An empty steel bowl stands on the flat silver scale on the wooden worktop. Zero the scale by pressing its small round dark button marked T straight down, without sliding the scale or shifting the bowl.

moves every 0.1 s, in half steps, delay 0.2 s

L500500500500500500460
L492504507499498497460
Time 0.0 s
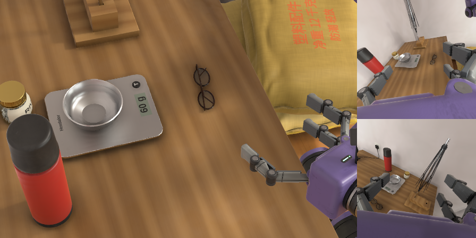C554 R511644498422534447442493581128e576698565 L549691376441524578581507559128e637741313

L480512522496494494460
L466520537492490489500
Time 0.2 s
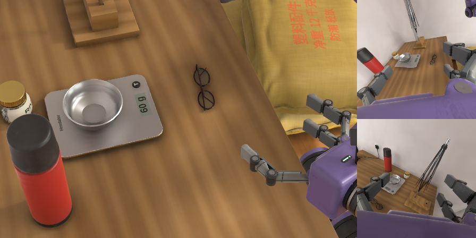C554 R511644498422534447442493581128e576698565 L548691377441524577580506559128e636741312

L453526550490488484460
L444530559487486480460
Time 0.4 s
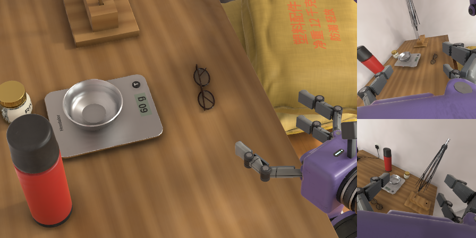C554 R511644498422534447442493581128e576698565 L544694381440529574578504562115e634737311

L439532566486482480460e424436491
L437530569486482480460e403444508
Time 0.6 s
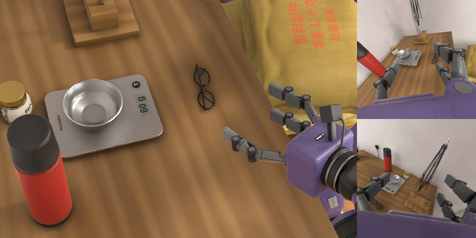C554 R511644498422534447442493581128e576698565 L538697387438537570575501566085e628730308

L436528571486482480470e388450523
L434526570486482478500
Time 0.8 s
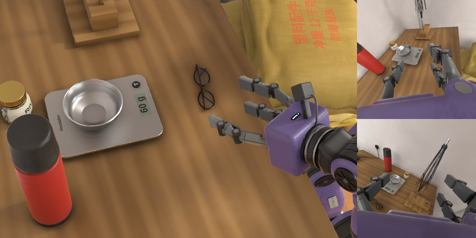C554 R511644498422534447442493581128e576698565 L531701395437546563571499571050e617724309

L436526571486482478500
L436526571486482480500
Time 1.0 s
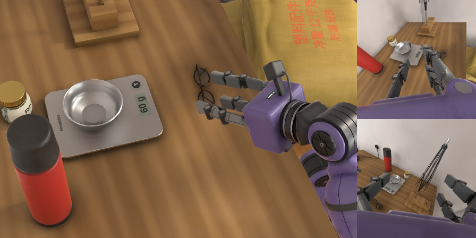C554 R511644498422534448442493581128e576698565 L523704403437554556566497576040e604719313

L436526571486482480500
L436526571486480478500
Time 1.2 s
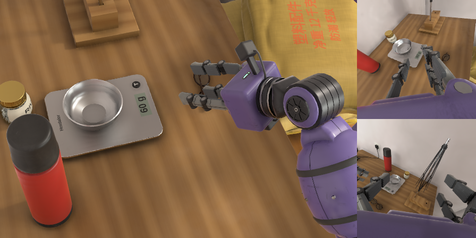C554 R511644498422534448442493581128e576698565 L516707410439562549560496580040e591715320

L435526573486480478500
L435528573486482480500
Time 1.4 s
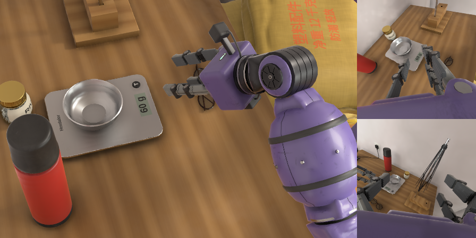C554 R511644498422534448442493581128e576698565 L509710418441570541554496584040e579711330

L438532572486482480500
L442532567487482480500
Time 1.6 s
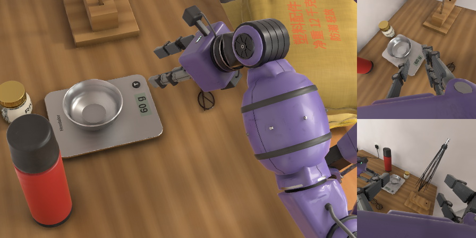C554 R511644498422534447442493581128e576698565 L501713426445576533547496588040e570708341

L445532562486484482500
L454530553489486486500
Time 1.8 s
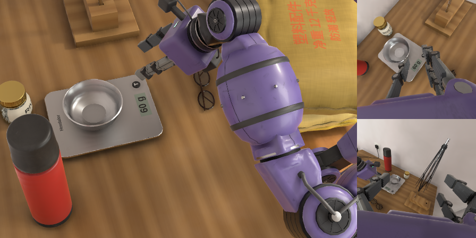C554 R511644498422534447442493581128e576698565 L495717433449582526541497591040e562704352

L463528544491488487500
L473522531494492490500
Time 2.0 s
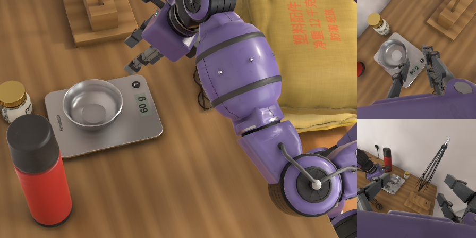C554 R511644498422534447442493581128e576698565 L489720439453586519536499593040e558701362

L482516522496494494500
L489508513
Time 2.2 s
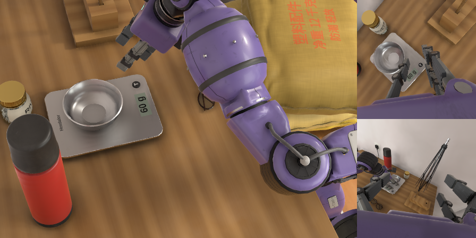C554 R511644498422534447442493581128e576698565 L486723443457589515533500595040e556700369

L495504506
L497502501500500500500
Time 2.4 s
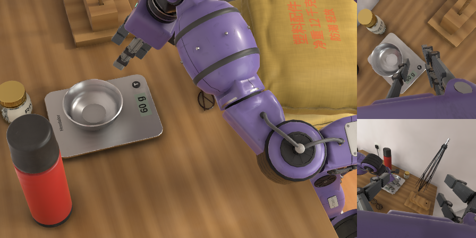C554 R511644498422534447442493581128e576698565 L485724444458590514531500595040e555699371

hold
hold
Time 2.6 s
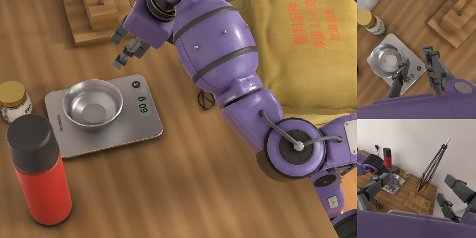C554 R511644498422534447442493581128e576698565 L484724444458590514531500595040e555699372

L500502500500500500460
L500512496
L499526493
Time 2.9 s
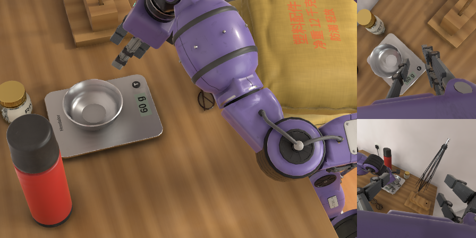C554 R511644498422534447442493581128e576698565 L484724445458590514531500595040e555699372

L498538495
L497544496
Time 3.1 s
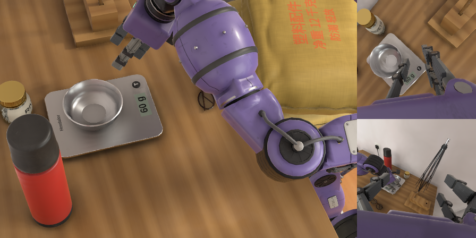C554 R511644498422534447442493581128e576698565 L484726444458590514531500595040e555701371

L499540497
L501536498
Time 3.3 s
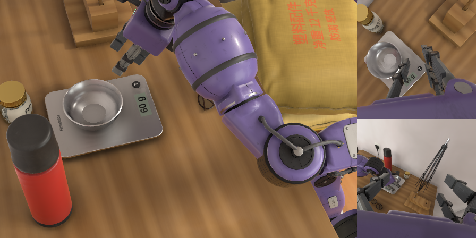C554 R511644498422534447442493581128e576698565 L484730443458590514531500595028e556704370

L500528500
L499522502
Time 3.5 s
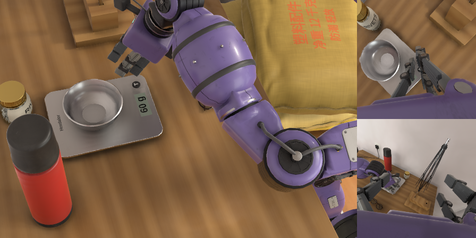C554 R511644498422534447442493581128e576698565 L484735443458590514531500595000e556706369

L500516500
L500514500
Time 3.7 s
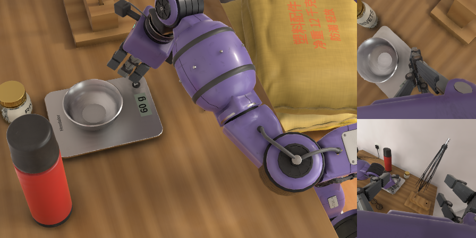C554 R511644498422534447442493581128e576698565 L484738443458590514531500595000e557707369

L500510500
hold
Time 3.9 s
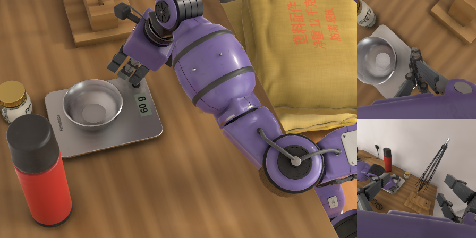C554 R511644498422534447442493581128e576698565 L484739443458590514531500595000e557708369

L500508500
hold
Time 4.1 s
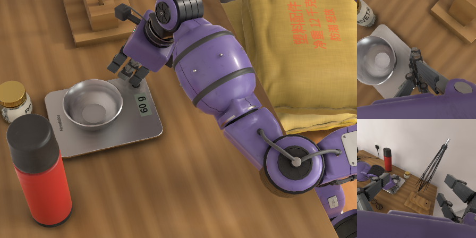C554 R512644498422534447442493581128e576698565 L484739443458590514531500595000e557708369

hold
L501498498
